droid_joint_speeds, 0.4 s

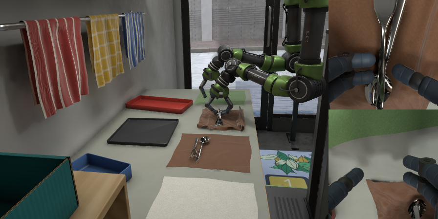R joints -11 -11 118 -10 -68 -164, 450 -154 63, 0 0 -100, -100 8 0, 50, tips 0 -34 145, 12 33 147, -12 33 146. L joints -43 -7 107 -31 -75 -134, 398 21 21, 0 5 -100, 100 6 0, 18, tips 0 18 129, 12 -17 131, -12 -17 131. Torso joints 633. Base. Camera 323 1333 515, 24 -91 -33, -97 -23 -6

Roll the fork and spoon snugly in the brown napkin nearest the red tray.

[0.00, 0.00, 0.00, 0.00, 0.00, 0.00, 0.60, 0.000, 0.000, 0.000, 0.000, 0.000, 0.000, 0.000, 0.000, 0.000, 0.00, 0.00, 0.07, 0.01, -0.06, -0.04, 0.85, 0.000, 0.000, 0.000, 0.000, 0.000, 0.000, 0.000, 0.000, 0.000, 0.000, 0.000, 0.000, 0.000]
